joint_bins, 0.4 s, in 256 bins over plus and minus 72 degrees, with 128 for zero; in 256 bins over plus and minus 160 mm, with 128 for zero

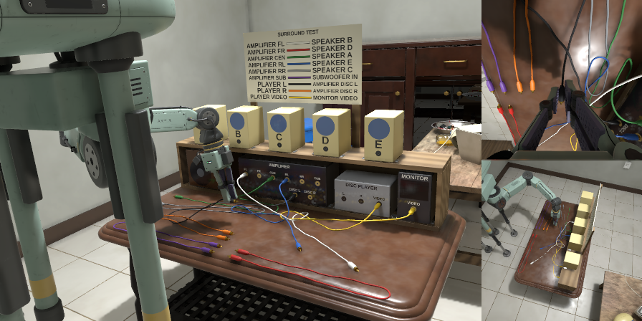R joints -65 91 95 105 -100 -77 52, 705 50 88, 0 -22 -98, 100 -3 0, 10. Torso joints 394. Base. Camera -380 -588 562, 85 45 -28, 45 -89 -8

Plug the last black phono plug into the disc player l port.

143 134 126 133 134 136 65 1 128 128 128 128
